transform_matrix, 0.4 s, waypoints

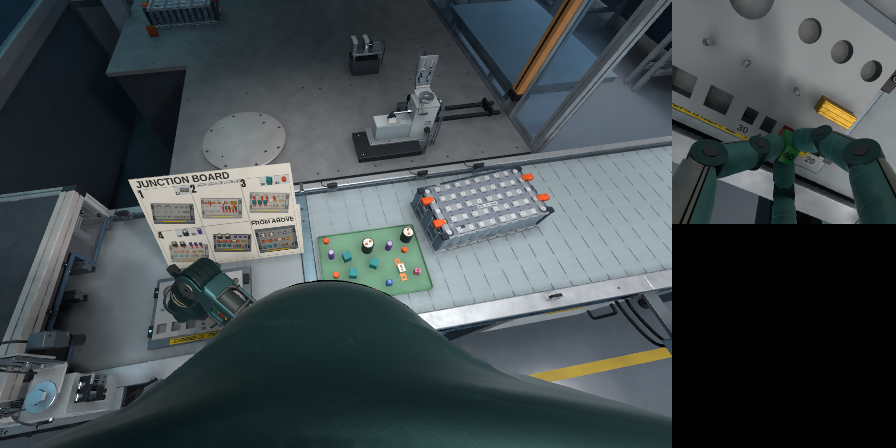R 290 311 87, 0 -1 -100, 8 -100 1, 12, tips 0 -9 150, 14 8 152, -14 8 152. Base. Camera 96 -5 843, 50 -4 -87, -8 -100 0
matrix: 0.997 0.081 0.005 0.290 0.081 -0.997 -0.007 0.311 0.004 0.008 -1.000 0.087; gripper: 0.012; thumb: 0.000 -0.009 0.150; index: 0.014 0.008 0.152; middle: -0.014 0.008 0.152
base: 0.000 0.000 0.000

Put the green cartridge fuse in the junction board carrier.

matrix: 0.996 0.087 -0.003 0.279 0.087 -0.996 0.000 0.329 -0.003 -0.001 -1.000 0.066; gripper: 0.000; thumb: 0.000 -0.007 0.149; index: 0.003 0.002 0.147; middle: -0.003 0.002 0.147
